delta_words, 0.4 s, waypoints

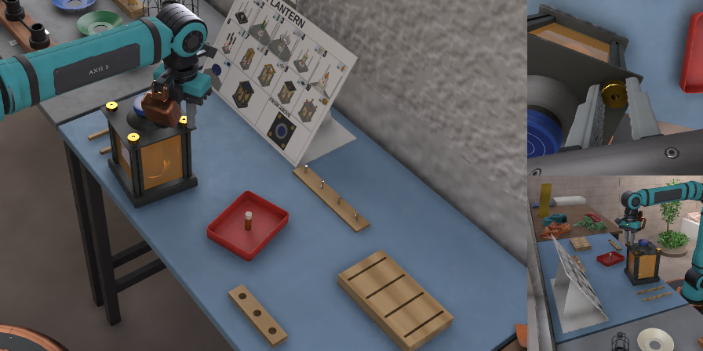R -124 1087 1264, 0 100 0, 91 0 -42, 22. Base. Camera 2105, 3 70 71, 100 -4 0

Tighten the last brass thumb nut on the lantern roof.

R right 1 tipaway 0 open 16 B500500500
